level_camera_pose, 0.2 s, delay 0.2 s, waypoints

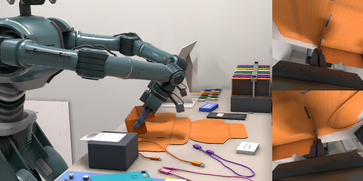R -6 384 1387, -57 81 9, -16 -1 -99, 2. L 25 381 1595, -57 82 8, -16 -1 -99, 2. Base. Camera 432, -1 19 98, 100 3 0
R498596597443581509484499401002 L506595649443582508484499401002 B500500500

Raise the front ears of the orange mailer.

R500598597429569510484497401030 L508598648430570510484499401030 B500499500
